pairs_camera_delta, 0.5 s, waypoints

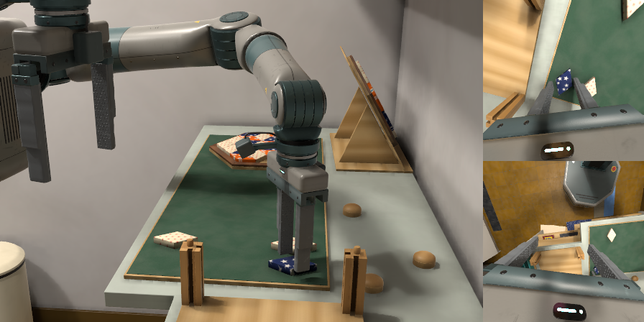R -216 -8 760, 0 95 33, 37 -30 88, 128. L 87 157 975, 0 95 33, -36 -30 88, 52. Base. Camera 500, 0 -95 -32

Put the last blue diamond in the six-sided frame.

R: position x=+0 y=+0 z=+0 | L: position x=+0 y=+6 z=+1 rotation rx=-0.1 ry=+0.0 rz=-0.1 grip=-40 | base forward=+0 left=+0 turn_left=+0.0
